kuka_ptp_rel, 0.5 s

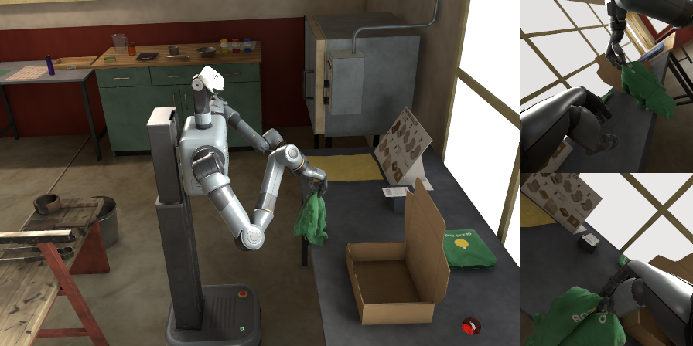R joints 24 30 -32 136 12 -105 48, 494 -109 195, 8 0 -100, 100 4 8, 0, tips 15 38 125, 24 52 125, 6 52 127, -13 48 121. L joints -15 86 -19 142 34 -6 28, 438 150 138, 33 -38 -86, -57 65 -50, 30, tips 17 -24 124, 26 -70 124, 6 -70 124, -15 -70 121. Torso joints 634. Base. Camera 273 -1769 1210, 0 88 -48, 100 -2 -4

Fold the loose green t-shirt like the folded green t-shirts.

R: PTP_REL {A1 3.43, A2 -0.25, A3 1.85, A4 -8.00, A5 3.94, A6 3.12, A7 -1.46}
L: PTP_REL {A1 -0.14, A2 0.12, A3 0.26, A4 0.11, A5 0.04, A6 -0.02, A7 0.12}
SET_torso({t1 -0.9})
